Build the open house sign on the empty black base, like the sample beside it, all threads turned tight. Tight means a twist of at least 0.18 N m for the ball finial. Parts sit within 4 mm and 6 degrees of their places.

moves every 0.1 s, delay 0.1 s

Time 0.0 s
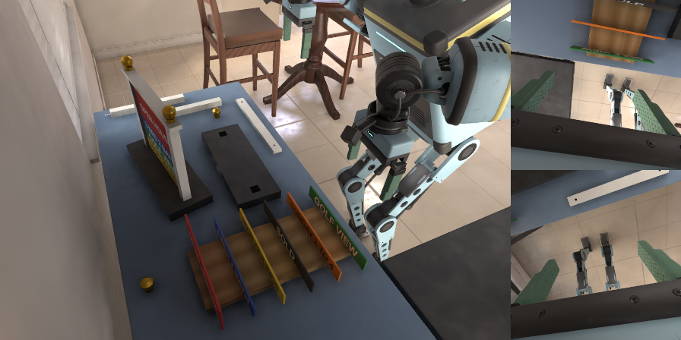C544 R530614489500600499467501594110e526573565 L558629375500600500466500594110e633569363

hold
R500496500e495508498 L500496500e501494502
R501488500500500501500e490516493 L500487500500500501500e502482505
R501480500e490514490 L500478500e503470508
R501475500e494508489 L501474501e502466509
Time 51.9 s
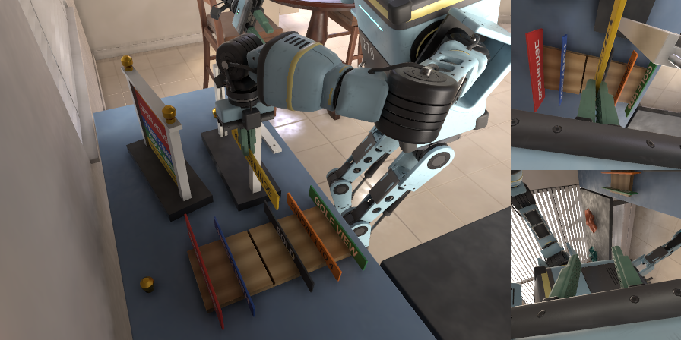C544 R510606485551540424470591528044e522599592 L497629399505599491593499537004e560576361

L493465534
L492470538
L490474541
L490478543e479485531
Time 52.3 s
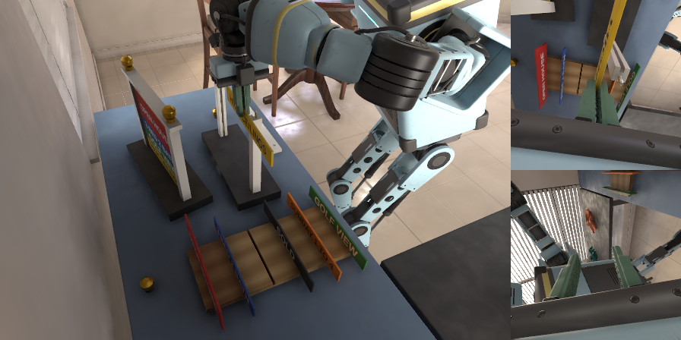C544 R510606485551540424470591528044e522599592 L494614414505599490593499537004e553568370

L490484545e481486532
L489488547e480489535
L488493548e480494537
L488493548501499501500e482494538
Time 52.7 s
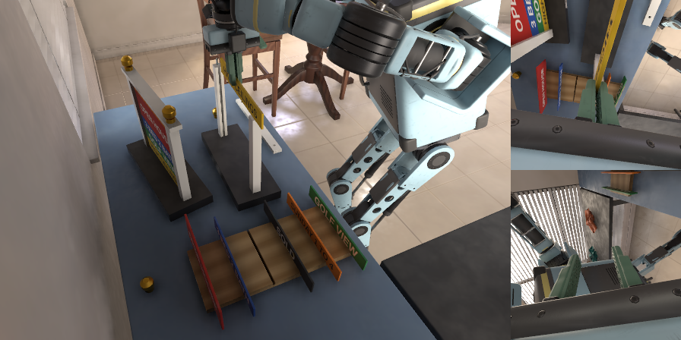C544 R510606485551540424470591528044e522599592 L490607434505599490593499537004e543562385

L489497545
L491498541
L494508528
L497517514
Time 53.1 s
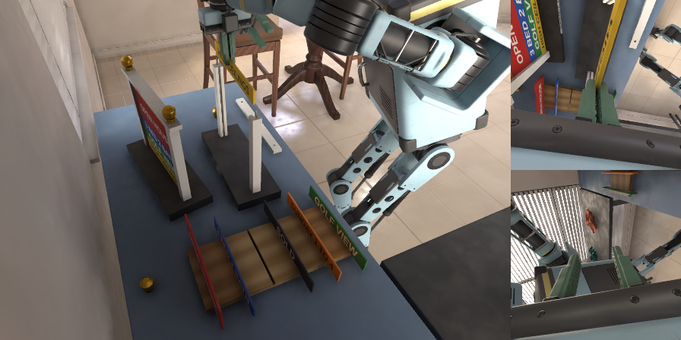C544 R510606486551540424470591528044e522599592 L485607454505599490592499538004e536561401

L498517504
L500514500
L500507500
hold
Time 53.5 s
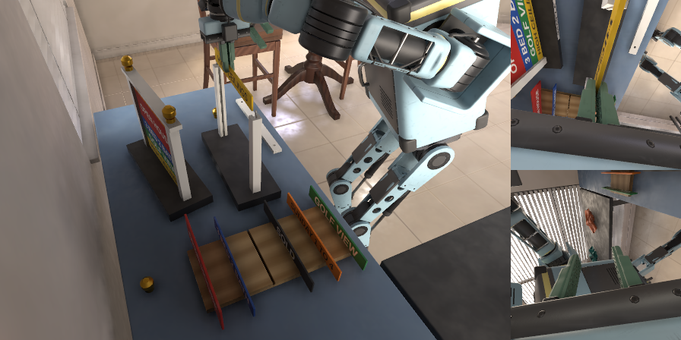C544 R510606485551540424470591528044e522599592 L485613455504599491592499538004e534564403

L500500500
hold
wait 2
L501501500
L502502499499500500500
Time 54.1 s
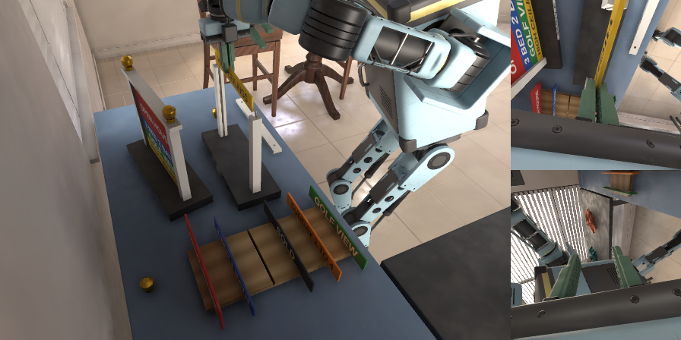C544 R510606485551540424470591528044e522599592 L485613455504599491592500538004e534564403

L502503498
L503504498499499500500
L502507498
L501509499499500500500e501499499
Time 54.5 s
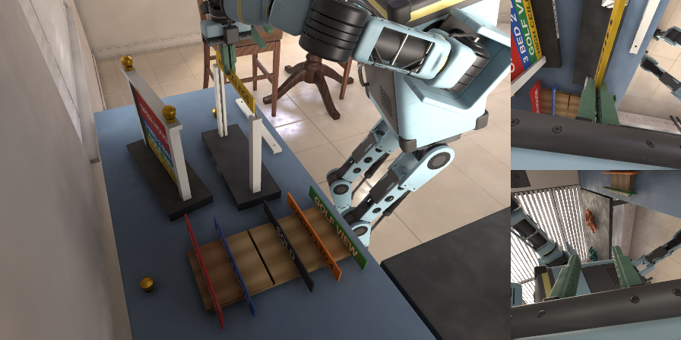C544 R510606485551540424470591528044e522599592 L486615455504599490592500539004e534565402

L500508500e501499500
L500504501
L500503500
hold
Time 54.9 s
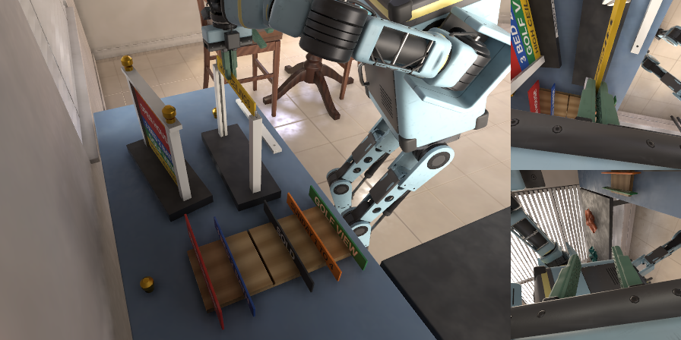C544 R510606485551540424470591527044e522598592 L486618455504599489592500539004e534565402

hold
hold
L500510500
L500522500
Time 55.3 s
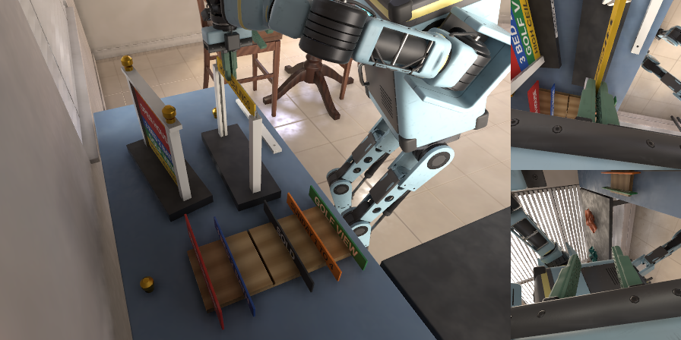C544 R510606485551540424470591528044e522598592 L486619455504599489592501539004e534565402

L500536500
L500544500
L500549500e495521498
L500549500e495521500
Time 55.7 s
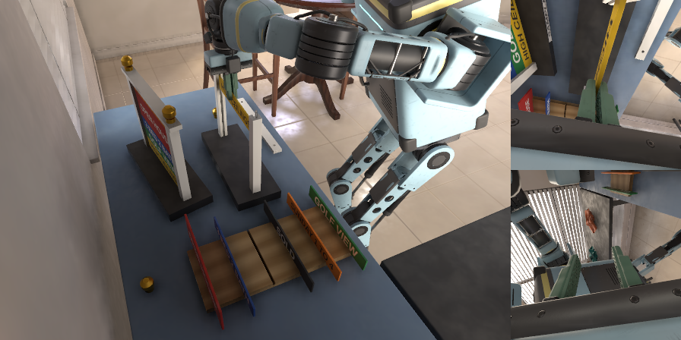C544 R510606485551540424470591528044e522598592 L486636455505599489592500539004e532573401

L501549501e495523501
L500548500e496524502
L500549500e496526503
L500548500e497526504
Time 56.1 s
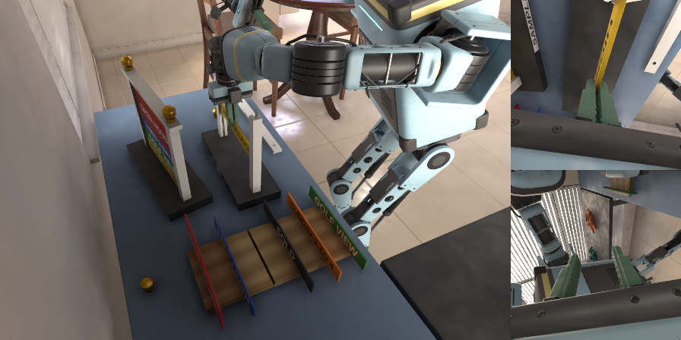C544 R510606485551540424470591528044e522599592 L486657455505599489592500539004e530583401

L501545500e497525505
L500537500500500501500e498520505
L501526500
L500514500
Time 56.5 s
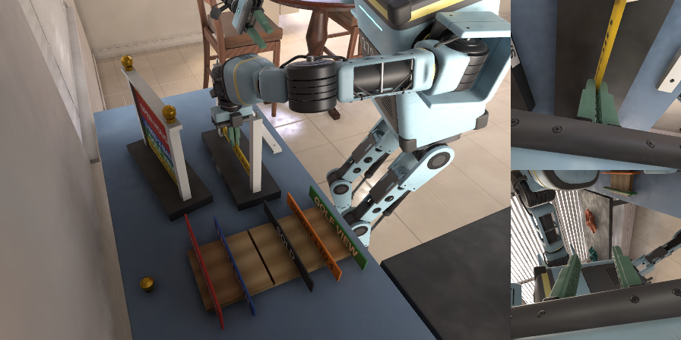C544 R510606485551540424470591528044e522599592 L486676455504599489592501539004e529594404

hold
L501502500
hold
hold
L501502500500500499529
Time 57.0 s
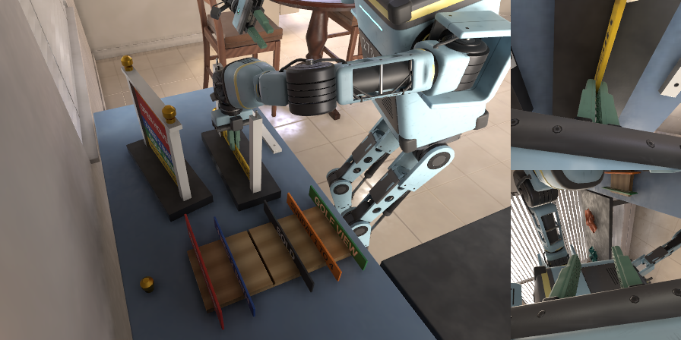C544 R510606485551540424470591528044e522599592 L486678455503599489592501539004e529596404

hold
hold
hold
hold
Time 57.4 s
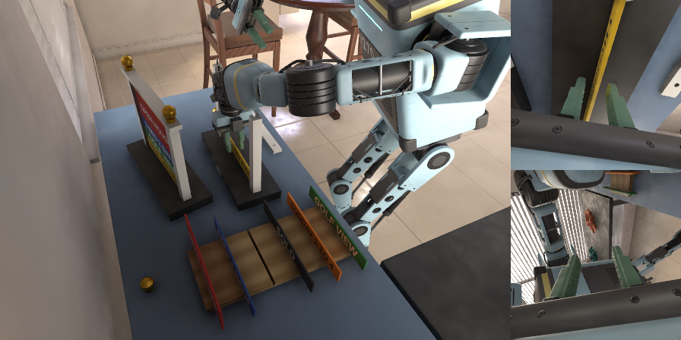C544 R510606485551540424470591528044e522599592 L486678455504599489592500539033e528596404

hold
hold
L500490501
L501479501499500500500
L506469497499501500500
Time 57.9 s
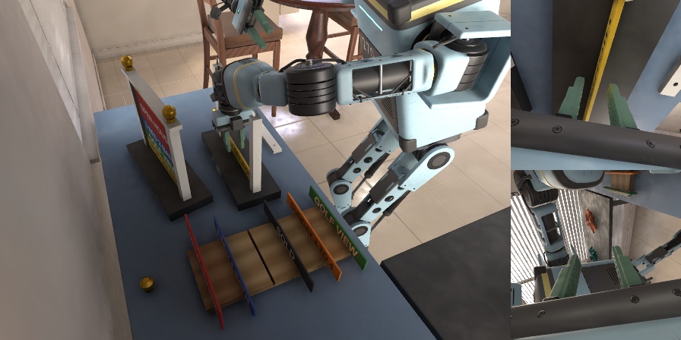C544 R510606485551540424470591528044e522599592 L486676455504599489592500539033e529595404

L513463493e506475484
L522461486e510471476
L529462480
L532464478500500499500
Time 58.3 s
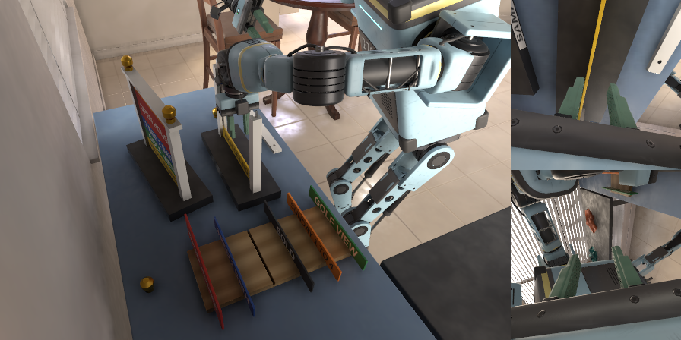C544 R510606485551540424470591527044e522599592 L492661452504599488593501538033e531584397

L533462478
L533464478
L533464477500500499500e526477470
L533465476
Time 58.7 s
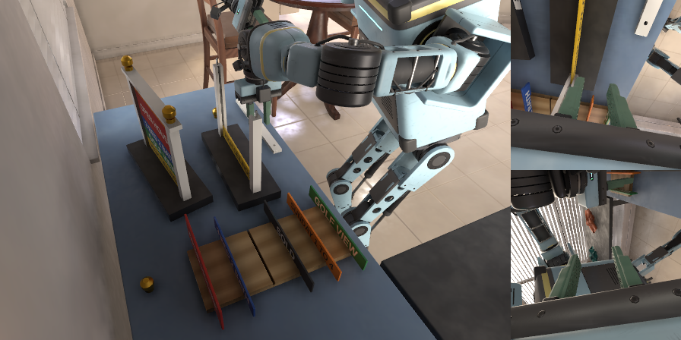C544 R510606485551540424470591528044e522599592 L506645442504599488593501538033e540575382

L532468475
L530481469
L528497462
L526514461500500498500
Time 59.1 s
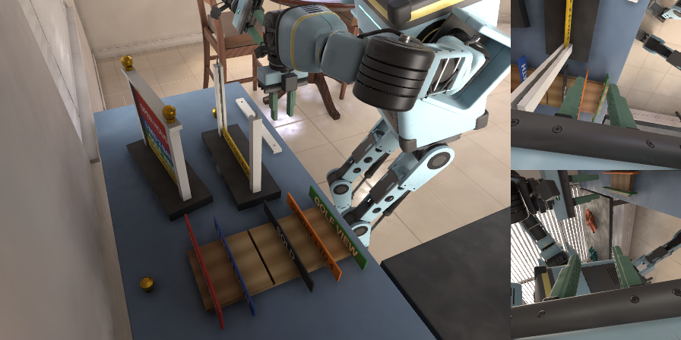C544 R510606486551540424470591527044e522599592 L520632430504599488593501538033e554569368

L526526464e532516472
L526533468499500499500
L527535470
L527535470
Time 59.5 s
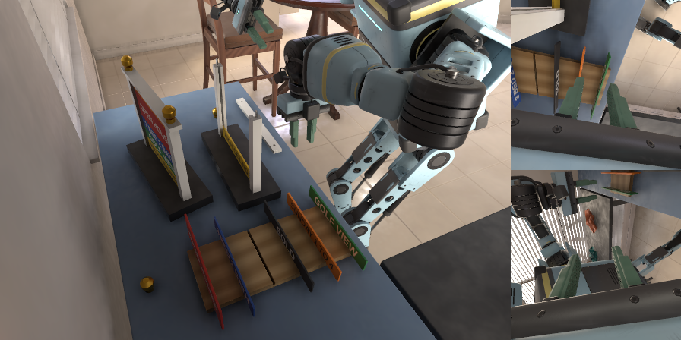C544 R510606485551540424470591528044e522599592 L532642414506599488593499538033e568576355

L527536469499500500500
L526536469
L525536471499500499500
L521535476
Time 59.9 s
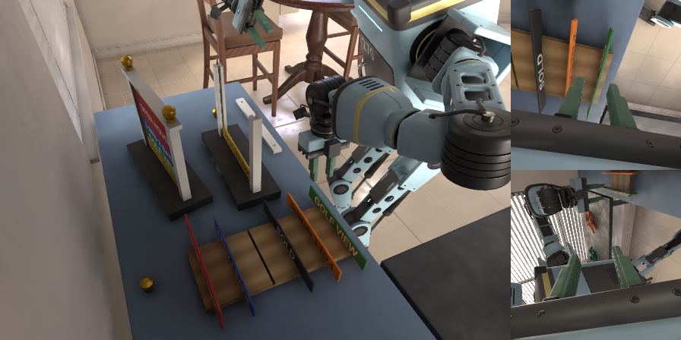C544 R510606485551540424470591528044e522599592 L543658400505599488593500538033e585587346

L514530484
L507518492
hold
hold
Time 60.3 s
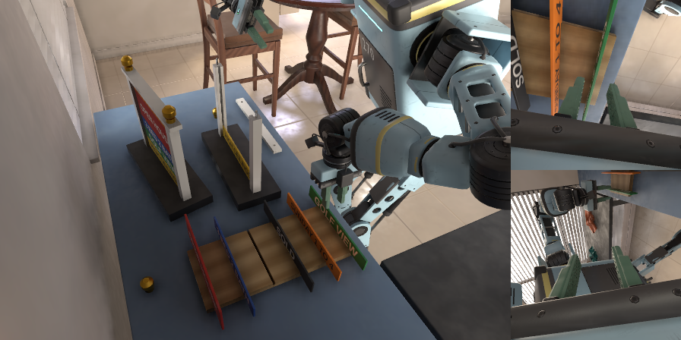C544 R510606485551540424470591528044e522599592 L550670393506599487593499538033e594593344

hold
L500506500
L500513499
L500520499499499501500
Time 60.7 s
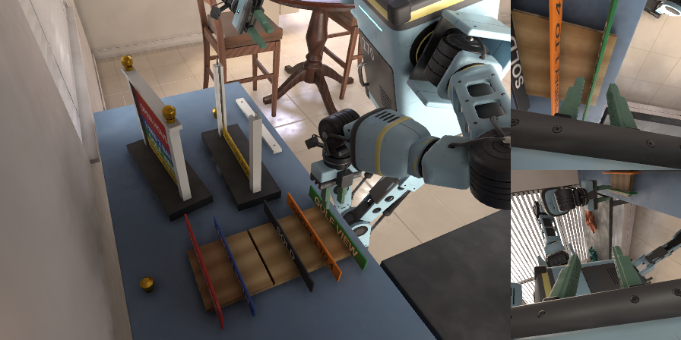C544 R510606485551540424470591528044e522599592 L550671393506599487593499538033e594593344

L501525499
L501522499
L501515499
L501508499
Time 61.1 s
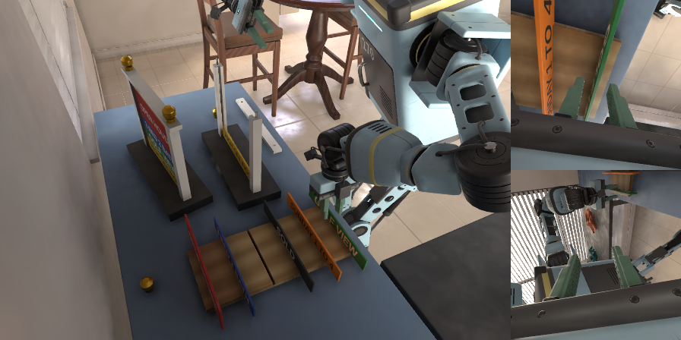C544 R510606485551540424470591528044e522599592 L550681392506599486592500538033e591596344

hold
hold
L500499500500500500467
hold
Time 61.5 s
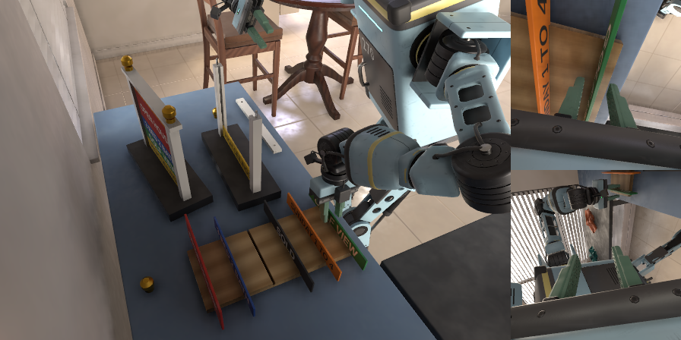C544 R510606485551540424470591528044e522599592 L550683392506599486592500539033e590596344

hold
hold
hold
hold
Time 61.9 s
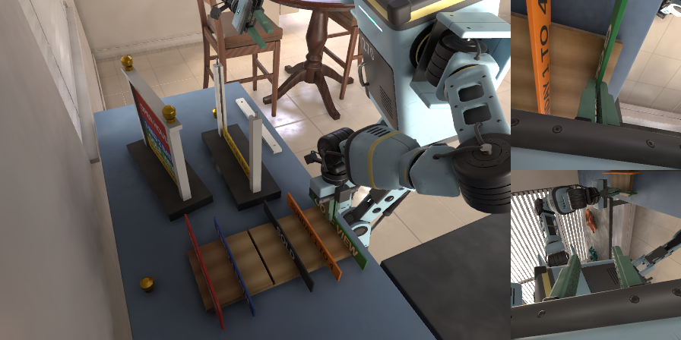C544 R510606485551540424470591528044e522599592 L550683392506599486592500538004e591596344

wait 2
L499492501
L498481502
L495469505
L492461508
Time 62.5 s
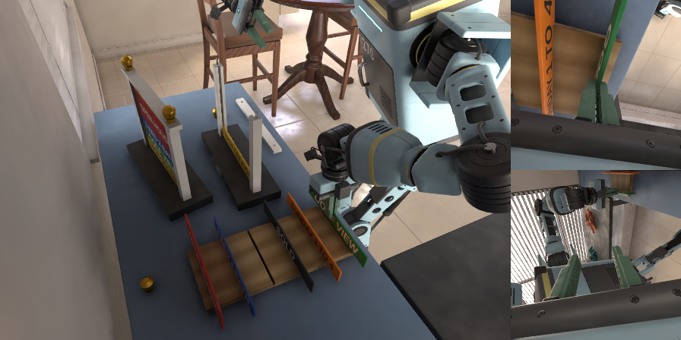C544 R510606485551540424470591528044e522599592 L550679392506599487592500539004e592595344

L487457513
L482456517
L480457518
L480457518
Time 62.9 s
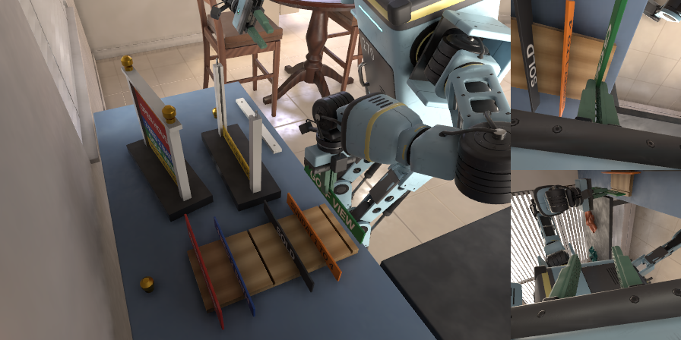C544 R510606485551540424470591528044e522599592 L544660398505599486592500538004e587590345

L480457519
L479457519500501500500e474477513
L479457519e475474515
L479458520
